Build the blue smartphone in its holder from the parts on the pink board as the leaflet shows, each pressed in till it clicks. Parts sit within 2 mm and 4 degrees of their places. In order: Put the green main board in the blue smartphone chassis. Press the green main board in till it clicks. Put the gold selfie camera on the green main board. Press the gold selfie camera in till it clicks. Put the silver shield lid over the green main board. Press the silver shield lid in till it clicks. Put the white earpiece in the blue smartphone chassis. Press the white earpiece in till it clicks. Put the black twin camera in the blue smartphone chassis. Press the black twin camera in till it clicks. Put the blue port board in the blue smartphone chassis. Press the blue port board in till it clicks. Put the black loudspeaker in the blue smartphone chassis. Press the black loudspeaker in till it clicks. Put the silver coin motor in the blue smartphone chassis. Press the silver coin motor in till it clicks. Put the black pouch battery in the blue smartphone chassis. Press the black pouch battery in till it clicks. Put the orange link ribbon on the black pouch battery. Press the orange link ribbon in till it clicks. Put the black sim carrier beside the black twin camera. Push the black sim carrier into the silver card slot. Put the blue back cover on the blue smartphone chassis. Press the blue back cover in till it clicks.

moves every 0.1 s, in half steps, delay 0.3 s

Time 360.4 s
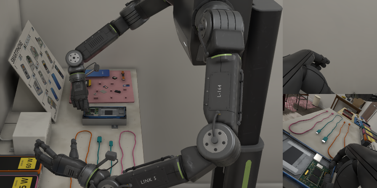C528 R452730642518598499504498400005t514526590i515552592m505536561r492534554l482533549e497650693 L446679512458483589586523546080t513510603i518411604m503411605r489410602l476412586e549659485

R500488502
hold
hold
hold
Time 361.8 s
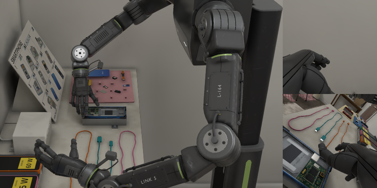C528 R451727642509600500504500400027t557578567i520615587m503620594r485605595l467579587e499647697 L446679512458483589586523546080t513510603i518411604m503411605r489410602l476412586e549659485

Rt491476512i493441522m500428501r503440507l506469511
Rt482466508i496439512m502425470r505423477l514441496
Rt474465498i499458501m502454459r505445460l514446473
Rt481474495i500481497m502486473r503480465l504469467
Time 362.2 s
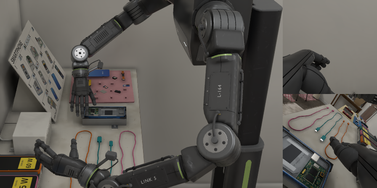C528 R451727642509600500504500400000t545575571i515585605m503583605r486589600l466587583e499647697 L446679512458483589586523546080t513510603i518411604m503411605r489410602l476412586e549659485

Ri500493498l504493479
Ri500497499m500499496r500499494l503500491
R502500500t497497499i500496499r500500496
R502502500l501500497
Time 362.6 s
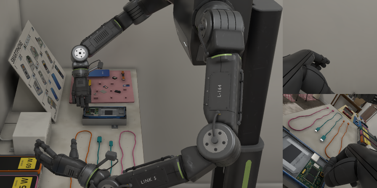C528 R451727642509600500504500400000t521540569i514544605m505537566r492534560l480532555e499647697 L446679512458483589586523546080t513510603i518411604m503411605r489410602l476412586e549659485

R502506500t498499499
R502510500
R502512500
R502510500
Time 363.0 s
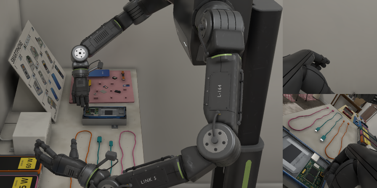C528 R451728642509600500504500400000t518537568i514540605m505536563r492534556l481533551e499648697 L446679512458483589586523546080t513510603i518411604m503411605r489410602l476412586e549659485

R502506502500502500500
R502504502500506502500i500501500
R502504502500512500500
Ri500501500
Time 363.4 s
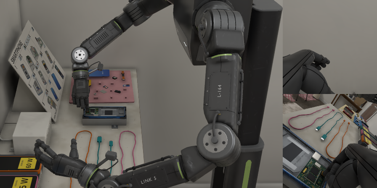C528 R451729642509600500504500400000t518537567i515539604m505536563r492534556l481532550e499648696 L446679512458483589586523546080t513510603i518411604m503411605r489410602l476412586e549659485

R502502504
R502500504
R502496504
R502488502
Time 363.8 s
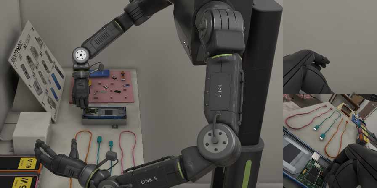C528 R451729642509600500499500400000t518537567i515539604m505536563r492534556l481532550e500648697 L446679512458483589586523546080t513510603i518411604m503411605r489410602l476412586e548659485

R502480502
Ri500498500
hold
Ri500499500
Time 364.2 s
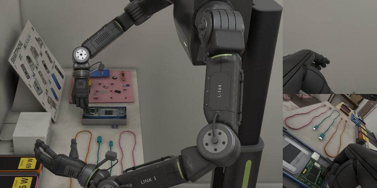C528 R451728642509600500498500400000t518537567i515540604m505536563r492534556l481532550e500648698 L445679512458483589586522546080t513510603i518411604m503411605r489410602l476412586e549659485

R502498500i500501500
R502498500
hold
R502502500
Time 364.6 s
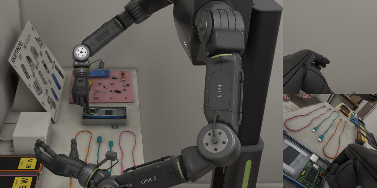C528 R451727643509600500498500400000t518537567i515539604m505536563r492534556l481532550e501647698 L446679512458483589586523546080t513510603i518411604m503411605r489410602l476412586e549659485

R502508500502500502500i500501500
R502512500
R502516500i500501500
R502514500i499503501
hold
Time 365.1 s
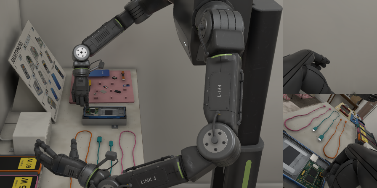C528 R451727642509600500498500400000t518537567i515538604m505536563r492534556l481532550e500647698 L446679512458483589586523546080t513510603i518411604m503411605r489410602l476412586e549659485

R502502500500504500500i500501501
R502500502500510500500
R502502502498512500500i500503501
Ri499503501
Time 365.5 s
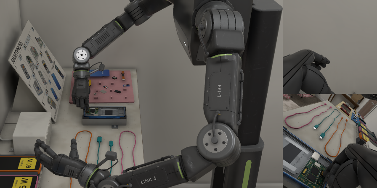C528 R451729642508600501498501400000t518537567i515538604m505536563r492534556l481532550e500648697 L446679512458483589586523546080t513510603i518411604m503411605r489410602l476412586e549659485

R502500502
R502498502
R502492502i499503501e494490506
R502482500e496484510
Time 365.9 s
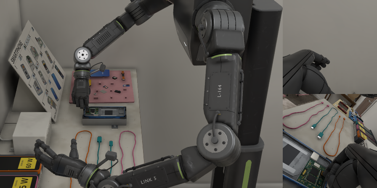C528 R451729642508600499493500400000t518537567i515538604m505536563r492534556l481532550e501648698 L446679512458483589586523546080t513510603i518411604m503411605r489410602l476412586e548659485

R502478500
Ri500499500
hold
hold
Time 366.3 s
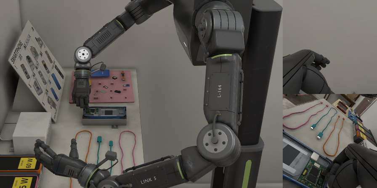C528 R451728642508600499493500400000t518537567i514541605m505536563r492534556l481532550e501646699 L445679512458483589586522546080t513510603i518411604m503411605r489410602l476412586e549660485

hold
R502506500502500500500
R502512500
R502518500
R500516500
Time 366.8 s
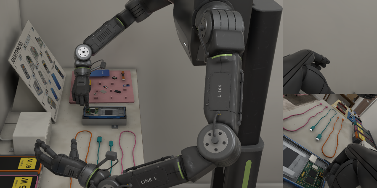C528 R451726642508600499493500400000t518537567i515539604m505536563r492534556l481532550e501646700 L446679512458483589586522546080t513510603i518411604m503411605r489410602l476412586e549659485

R500512500
hold
R502502500500496500500
R502502502500494500500
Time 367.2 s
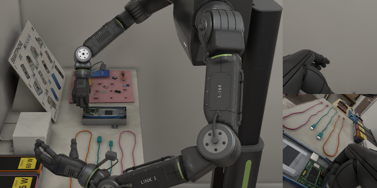C528 R451729642509600500493501400000t518537567i515539604m505536563r492534556l481532550e501647698 L446679512458483589586523546080t513510603i518411604m503411605r489410602l476412586e549659485

R502502502500494500500i500502501
R502504502
R502510502i499503501
R504516502
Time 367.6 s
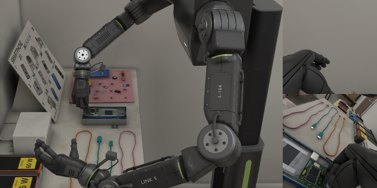C528 R451729642509600500495501400000t518537567i515539604m505536563r492534556l481532550e500647698 L446679512458483589586523546080t513510603i518411604m503411605r489410602l476412586e549660485

R504518502i499504501
R502520504
R502518504
Ri499508503
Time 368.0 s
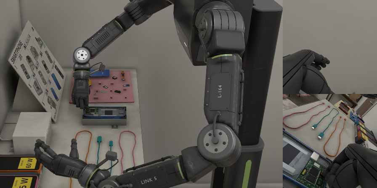C528 R451730642508600500496500400000t518537567i515537604m505536563r492534556l481532550e500648697 L446679512458483589586523546080t513510603i518411604m503411605r489410602l476412586e549659485

R502504506i498509503
R504494506
R504484504i499507502
R502476502i499507502
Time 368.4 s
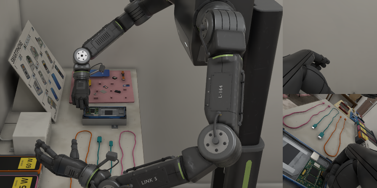C528 R451730642509600500496500400000t517536568i515536603m505536563r492534556l481532550e500648697 L446679511458483589586523546080t513510603i518411604m503411605r489410602l476412586e548660485

hold
R504484500i500498500
hold
Ri501496499
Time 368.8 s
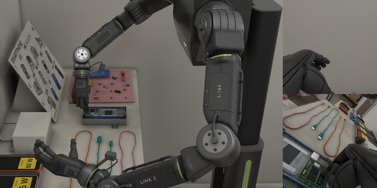C528 R451728643509600500496501400000t518537567i514544606m505536563r492534556l481532550e500646699 L445679512458483589586522546080t513510603i518411604m503411605r489410602l476412586e549660485

hold
hold
Rt500500502i499502501
Rt499498515i498514503
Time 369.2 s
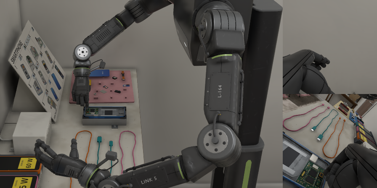C528 R451726642509600500496501400000t518537567i515540605m505536563r492534556l481532550e501646699 L446679512458483589586523546080t513510603i518411604m503411605r489410602l476412586e549659485

Rt497484532i497532503
Rt496464533i499542499
Rt496457519i500534496l501500500
Rt499470506
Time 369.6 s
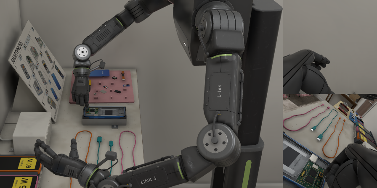C528 R451726642509600500496501400000t516534584i513555608m505536563r492534556l481532550e501646699 L446679512458483589586523546080t513510603i518411604m503411605r489410602l476412586e549659485

Rt499485499
Rt500494499
hold
hold
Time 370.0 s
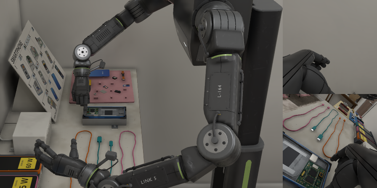C528 R451726642509600500496501400055t513494604i513586605m505536563r492534556l482532550e501646699 L446679512458483589586523546080t513510603i518411604m503411605r489410602l476412586e549659485

R503496516500504498500t500502501i500497501
R508492532498510498500t500507501i500492499
R511492558498520496500t500510497i500488492
R516494577496528494500t500511493i500489488
R521498601496536492500t500508494i500491488
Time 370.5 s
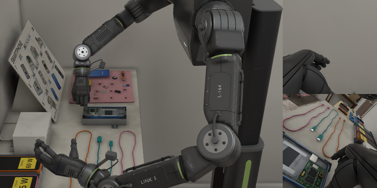C528 R452726644509600500494501400054t513492604i513583606m505536563r492534556l482533550e501645700 L445679512458483589586522546080t513510603i518411604m503411605r489410602l476412586e549659485

R524500619496542490500i501490494
R526500637494548490500i501490497
R529500647494550490500t499496489i501495499e550460542
R529500647494550490500t499500488i500496500e546464534
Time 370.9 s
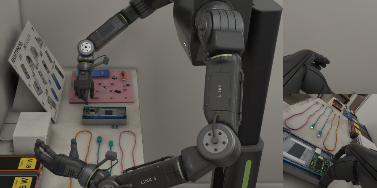C528 R454725656512599496479499402030t517510604i513569593m505536563r492534556l482533550e508641707 L446679512458483589586523546080t513510603i518411604m503411605r489410602l476412586e549659485

R529500639494548492500t500508491i500498500e537472526
R526504623494544492500t501511495e531482517
R523512607494538494500t501509498e522496509
R518524583496530496500t500500499i501497499m500500499r500500499l500500499
